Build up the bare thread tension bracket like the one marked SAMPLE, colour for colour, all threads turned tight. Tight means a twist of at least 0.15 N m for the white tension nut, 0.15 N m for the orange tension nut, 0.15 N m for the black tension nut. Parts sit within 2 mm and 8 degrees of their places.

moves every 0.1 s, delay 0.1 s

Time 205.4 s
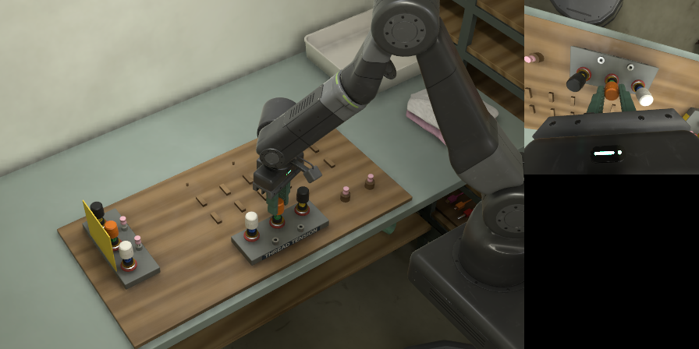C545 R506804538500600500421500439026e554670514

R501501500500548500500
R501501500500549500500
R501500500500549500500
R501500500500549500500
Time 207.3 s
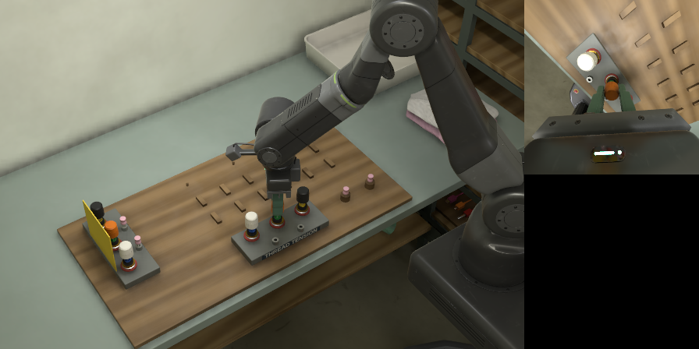C545 R506804538500600500495500600032e553670514

hold
hold
R501499500500488500500
R501499500500465501500
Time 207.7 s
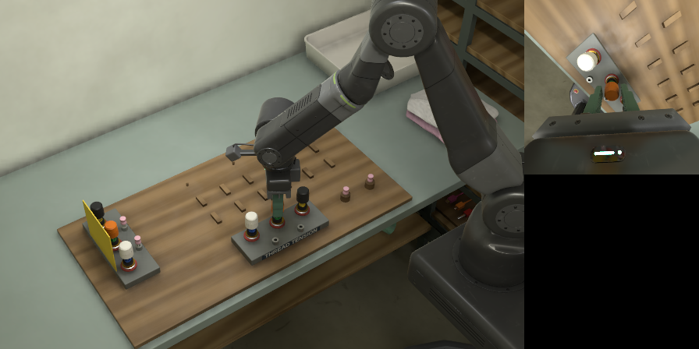C545 R506804538500600500492500600034e553670514

R501500500500450501500
R502500500500446500500
R501499500500445500500
R501499500500445500500
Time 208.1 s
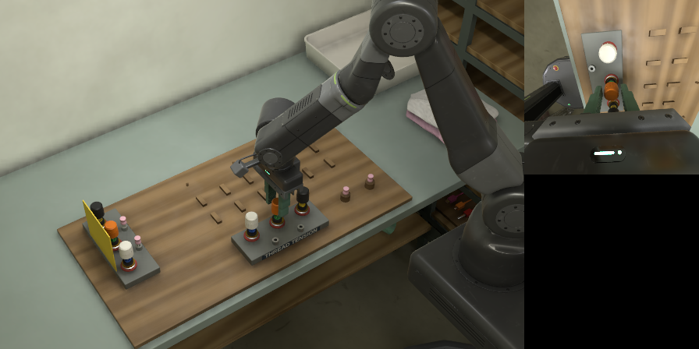C545 R506805538500600500427500569034e553670514

R501499500500445500500
R502500500500445500500
R501500500500445500500
R501499500500445500500
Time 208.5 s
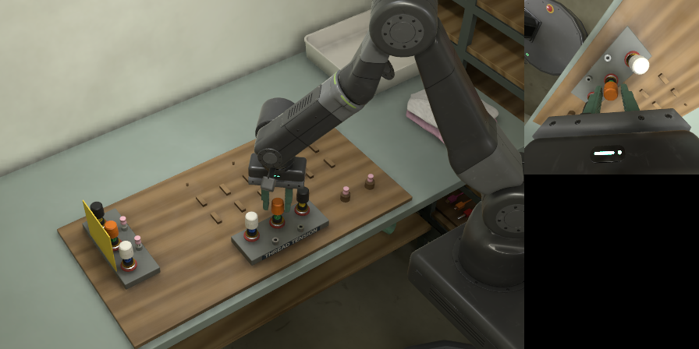C545 R506805538500600500400500492034e553670514

R501499500500445500500
R502499500500445500500
R502500501500445500500
R501500501500445500500
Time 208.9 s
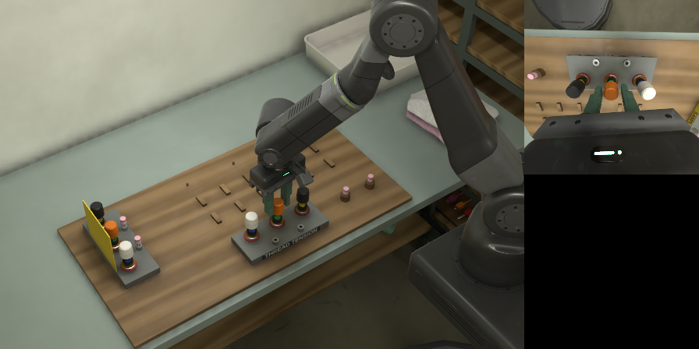C545 R506805538500600500439500421034e553670514

R501500500500445500500
R501499499500445500500
R501499500500445500500
R501499500500445500500
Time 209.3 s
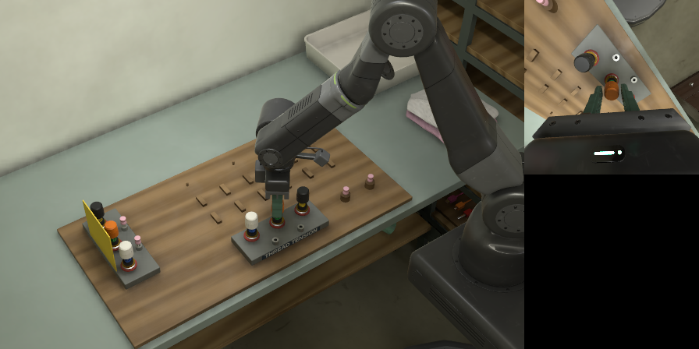C545 R506805538500600500528500404034e553670514

R502499500500445500500
R502499500500445500500
R501500500500445500500
R501500500500445500500
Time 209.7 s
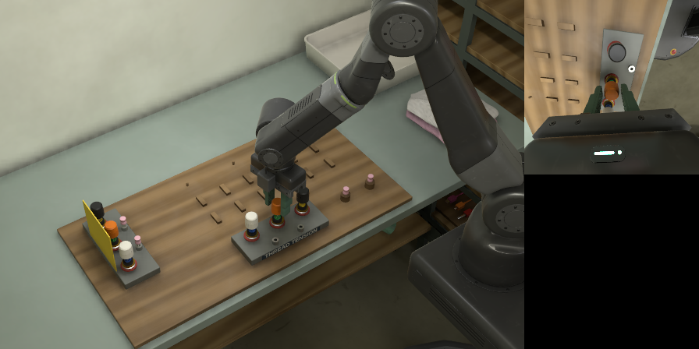C545 R506805538500600500590500456034e553670514

R501499500500445500500
R501499500500445500500
R501499500500445500500
R501500500500445500500
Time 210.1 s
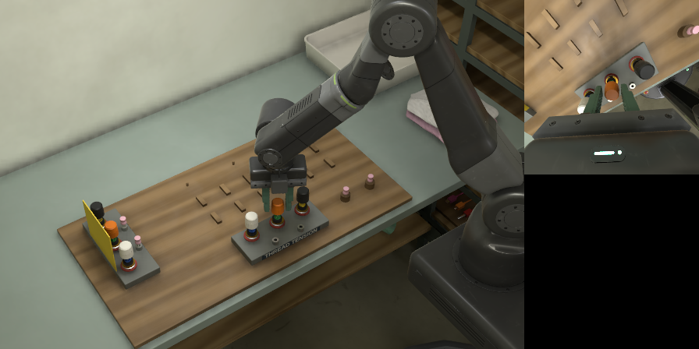C545 R506805538500600500596499527034e553670514

R501500500500445501500
R502499500499445500500
R502499501500457500500
R501499501500479500500
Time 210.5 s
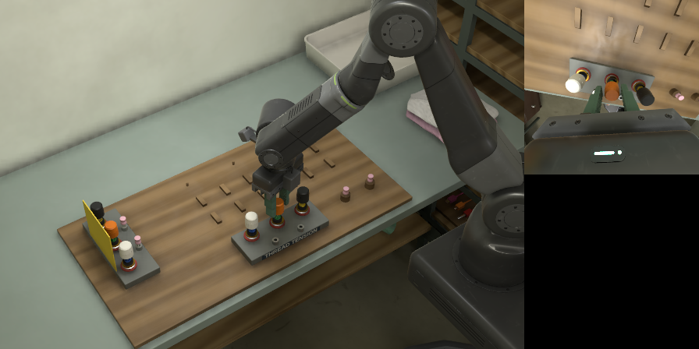C545 R506805538500600500542500591034e553670514

hold
hold
R501500500500501501481
hold
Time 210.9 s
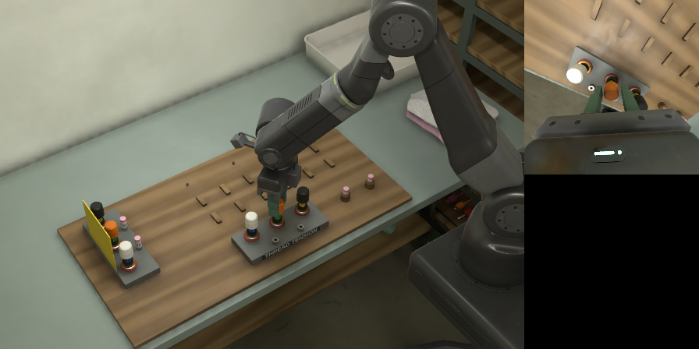C545 R506805538500600500537500593034e553670514

R501499500500500500500
hold
R501499500
hold
R501499500500512500500
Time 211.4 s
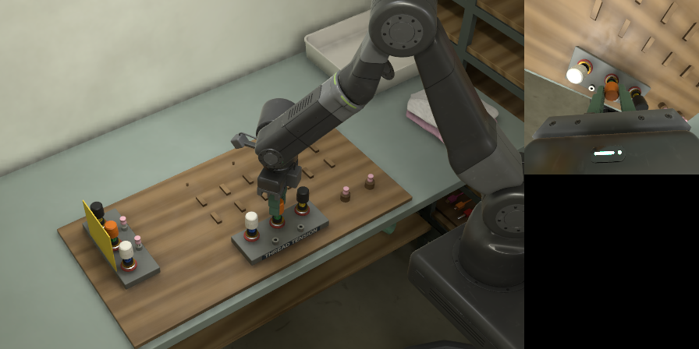C545 R506805538500600500537500593025e553670514

R501499500500535500500
R501499500500550500500
R501499500500554500500
R501499500500555500500
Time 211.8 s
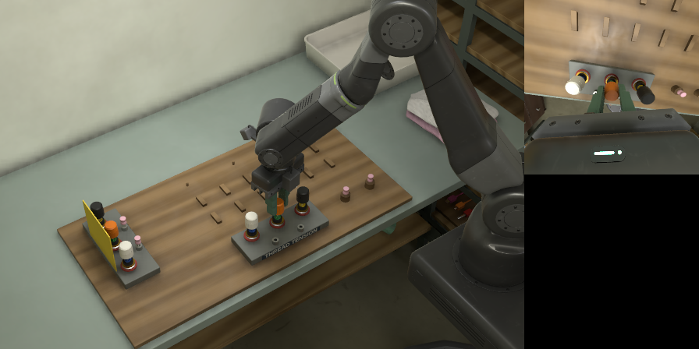C545 R506805538500600500580500560025e553670514

R501499500500555500500
R501499500500555500500
R501499500500555500500
R501499500500555500500
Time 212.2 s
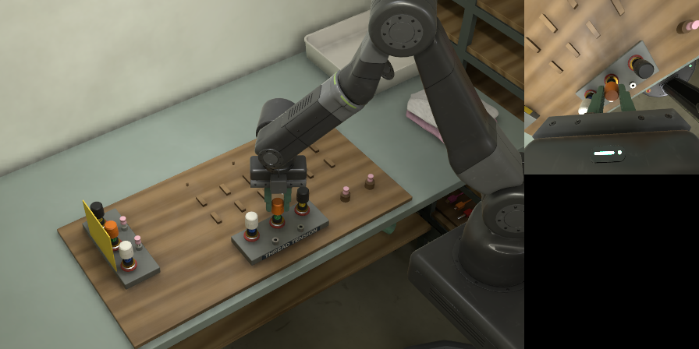C545 R506805538500600500596500471025e553670514

R501499500500555500500
R501499500500555500500
R501499500500555500500
R501499500500555500500
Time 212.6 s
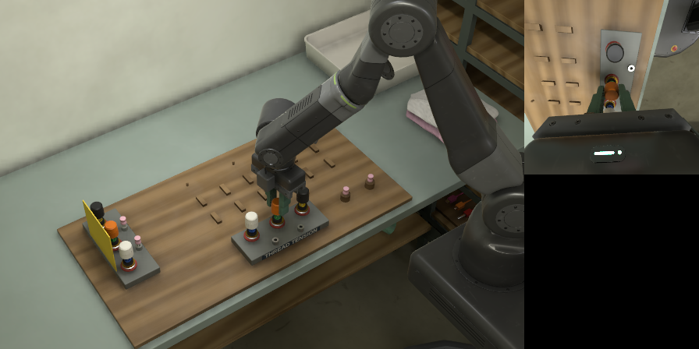C545 R506805538500600500552500414025e553670514

R501499500500556500500
R501499500500556500500
R501499500500555500500
R501499500500555500500
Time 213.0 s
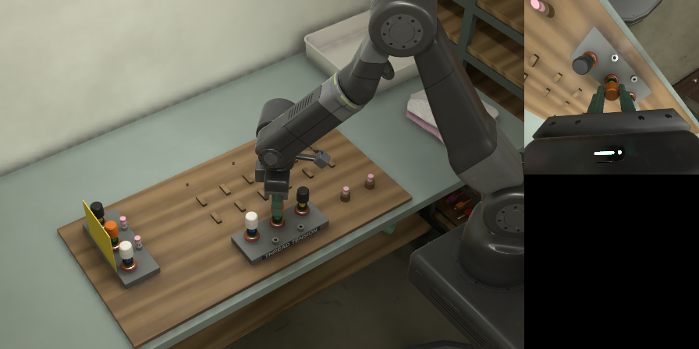C545 R506805538500600500461500408025e553670514

R501499500500555500500
R501499500500555500500
R501499500500555500500
R501499500500555500500
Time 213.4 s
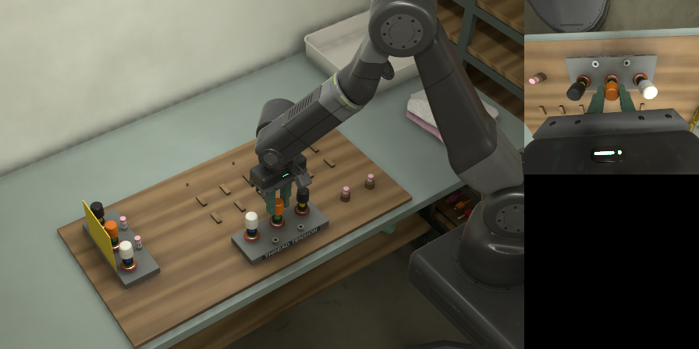C545 R506805538500600500406500467025e553670514

R501499500500555500500
R501499500500555500500
R501499500500555500500
R501499500500555500500
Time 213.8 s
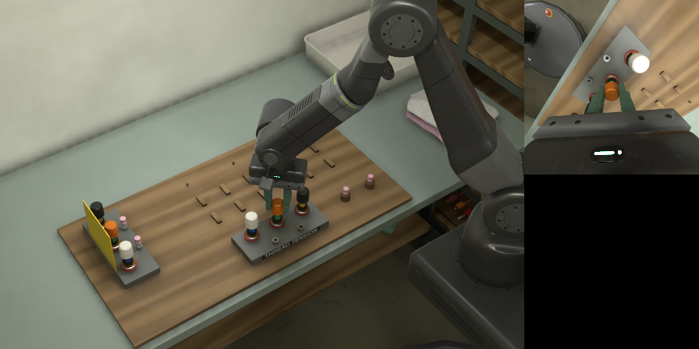C545 R506805538500600500412500548025e553670514

R501499500500555500500
R501499500500555500500
R501499500500555500500
R501499500500543500500
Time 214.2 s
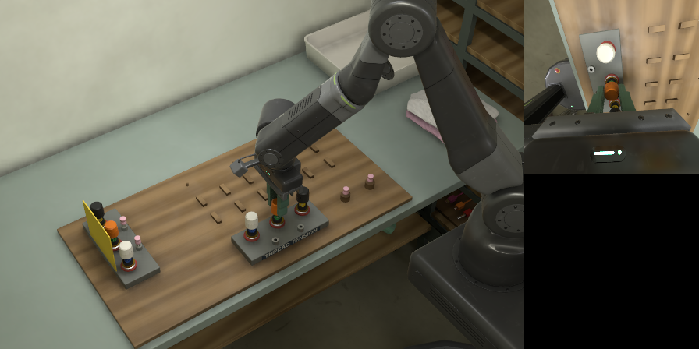C545 R506805538500600500476500597025e553670514

R501499500500521500500
hold
hold
R501499500500500500510
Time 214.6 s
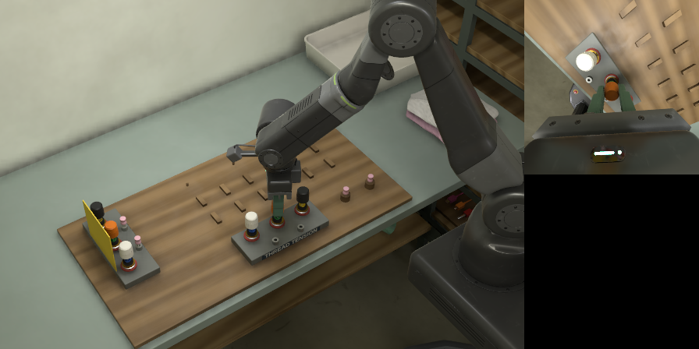C545 R506805538500600500495500600025e553670514

R501499500500500500509
hold
hold
hold
hold
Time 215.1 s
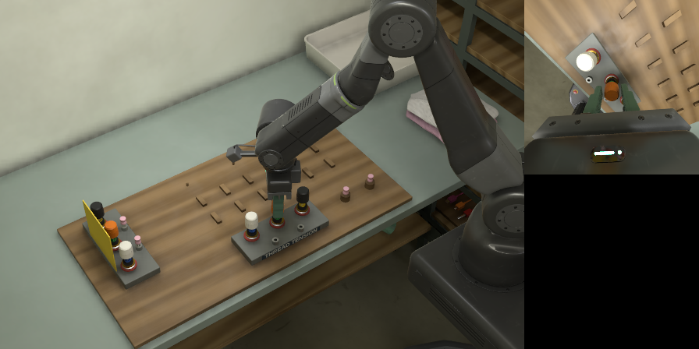C545 R506805538500600500495500600034e553670514

R502499500500496500500
R502499500500477500500
R501499500500456500500
R501500500500447500500
R501500500499445500500
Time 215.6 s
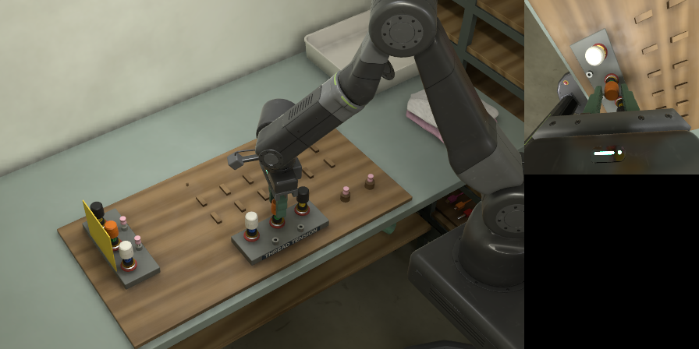C545 R506805538500600500452500588034e553670514

R501499500499445500500
R501499500500445500500
R502499500500445500500
R501499500500445500500
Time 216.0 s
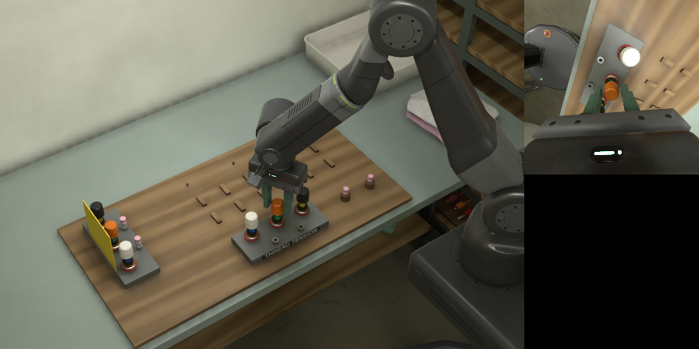C545 R506805538500600500403500523034e553670514

R501499500500445500500
R501500500500445500500
R501500500500445500500
R501499500500445500500
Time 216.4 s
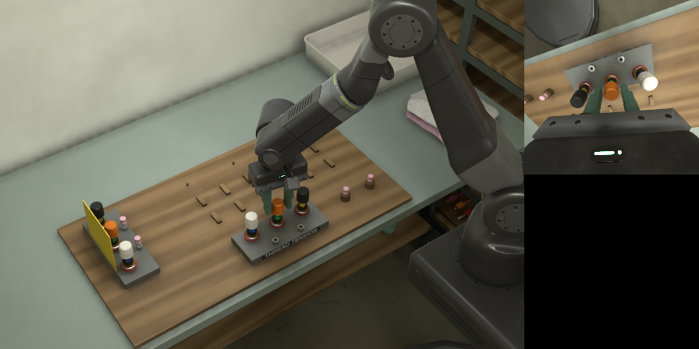C545 R506805538500600500424500435034e553670514

R501499500500445500500
R502499500500445500500
R502499500500445500500
R501499500500445500500
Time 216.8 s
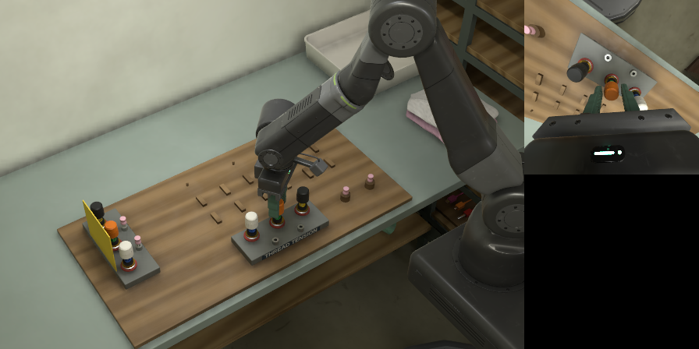C545 R506805538500600500497500400034e553670514

R501500500500445500500
R501500500500445500500
R501499500500445500500
R501499500500445500500
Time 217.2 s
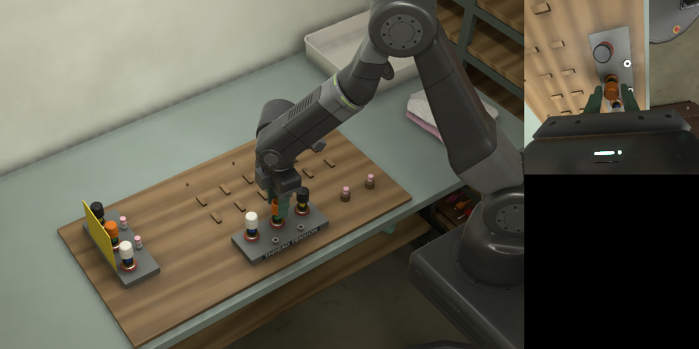C545 R506805538500600500564500423034e553670514

R501499500500445500500
R501499500500445500500
R501499501500445500500
R501499501500445500500
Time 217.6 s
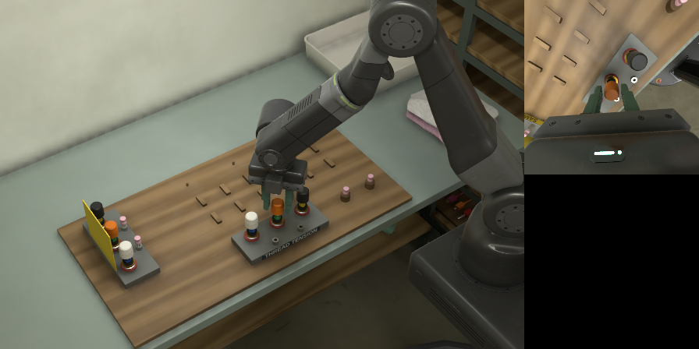C545 R506805538500600500600500507034e553670514

R501499500500445500500
R502499500500445500500
R502499500500445500500
R501500500499448500500
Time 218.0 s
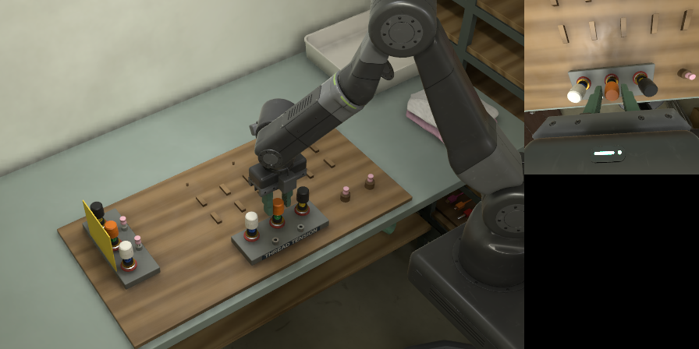C545 R506805538500600500570499571034e553670514

R501500500499468500500
R501499500500489500500
hold
R501499500500500501481
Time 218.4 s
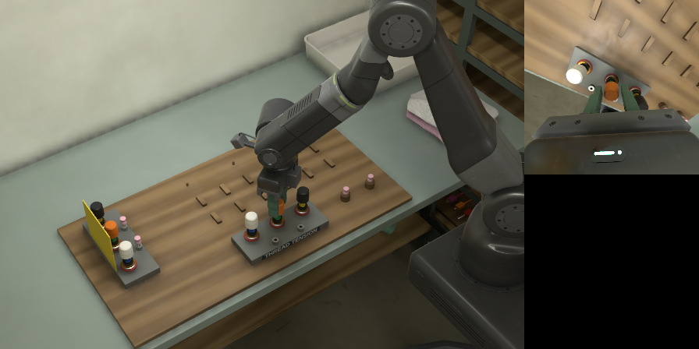C545 R506805538500600500537500593034e553670514

R501500500
hold
hold
hold
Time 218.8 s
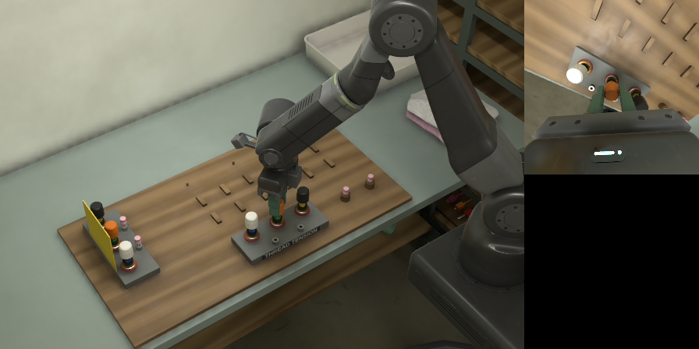C545 R506805538500600500537500593026e553670514

hold
R501499500500504500500
R501499500500523500500
R501499500500544500500
R501499500500553500500
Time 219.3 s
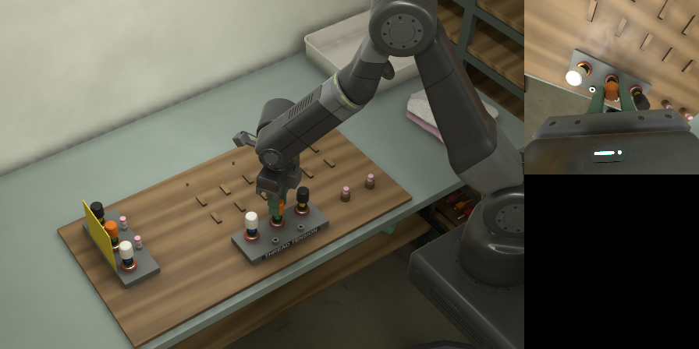C545 R506805538500600500558500581026e553670514

R501499500500555500500
R501499500500555500500
R501499500500555500500
R501499500500555500500
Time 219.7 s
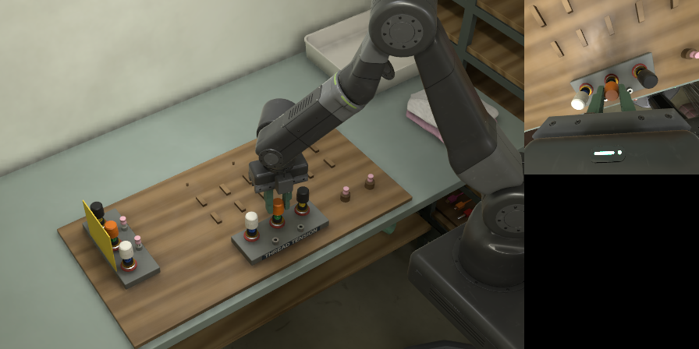C545 R506805538500600500599500512026e553670514

R501499500500555500500
R501499500500555500500
R501499500500555500500
R501499500500555500500
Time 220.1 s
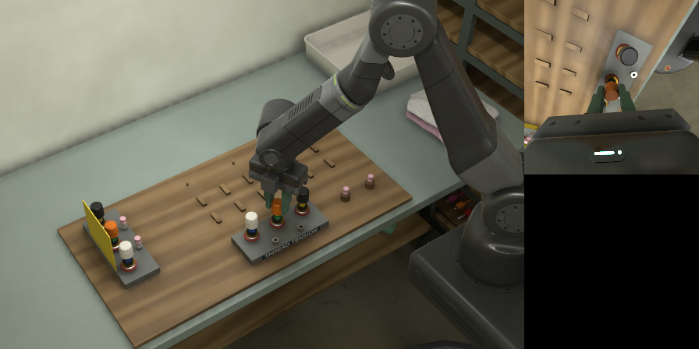C545 R506805538500600500576500434026e553670514

R501499500500556500500
R501499500500556500500
R501499500500555500500
R501499500500555500500
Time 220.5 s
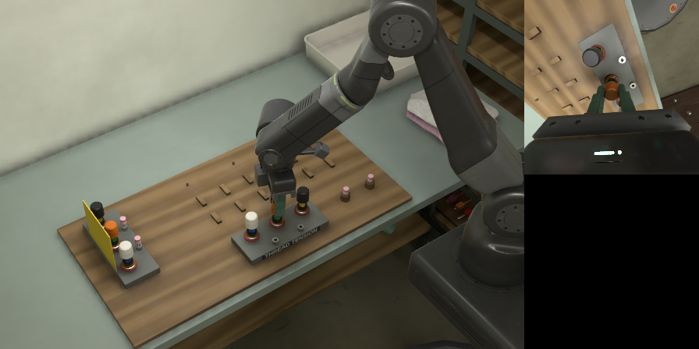C545 R506805538500600500491500400026e553670514

R501499500500555500500
R501499500500555500500
R501499500500555500500
R501499500500555500500
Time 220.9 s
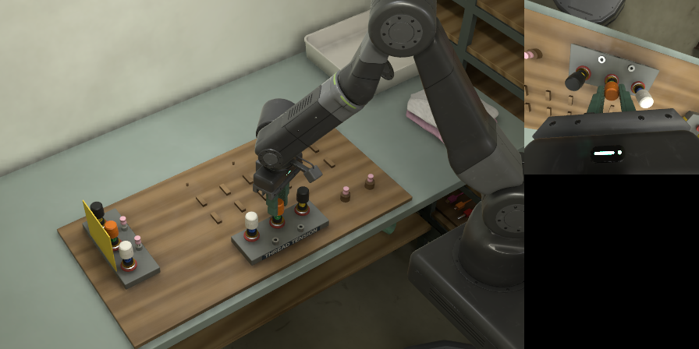C545 R506805538500600500420500440026e553670514

R501499500500555500500
R501499500500555500500
R501499500500555500500
R501499500500555500500
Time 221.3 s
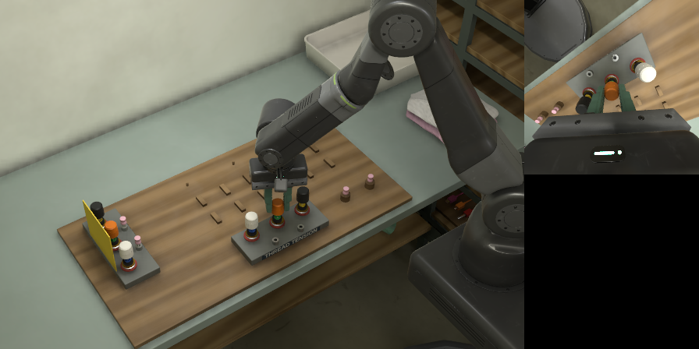C545 R506805538500600500400500508026e553670514

R501499500500555500500
R501499500500555500500
R501499500500555500500
R501499500500555500500
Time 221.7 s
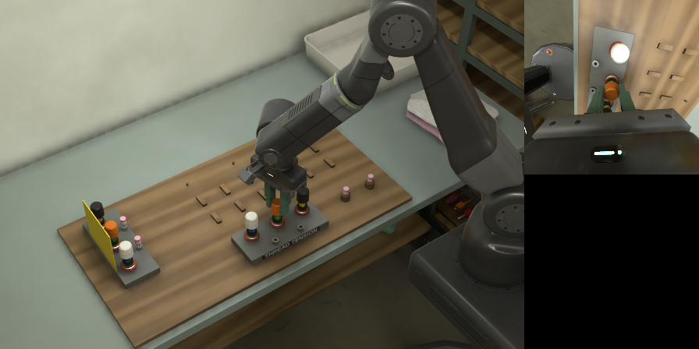C545 R506805538500600500439500579026e553670514

R501499500500552500500
R501499500500532500500
R501499500500511500500
hold
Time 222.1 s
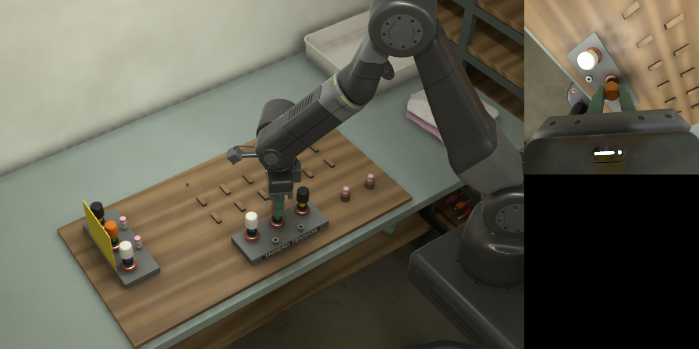C545 R506805538500600500494500600026e553670514

hold
R501499500500500500510
R501499500500500500508
hold
hold
